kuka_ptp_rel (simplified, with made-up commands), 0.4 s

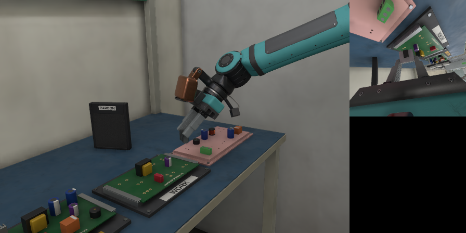R joints 9 -3 116 48 46 -78, 710 19 106, 53 46 -71, -66 75 0, 35. Camera 420 795 391, 36 -89 -28, -93 -37 -4

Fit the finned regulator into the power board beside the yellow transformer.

PTP_REL {A1 -10.43, A2 0.95, A3 -1.08, A4 -24.70, A5 -14.28, A6 40.86}
GRIP(27.9)
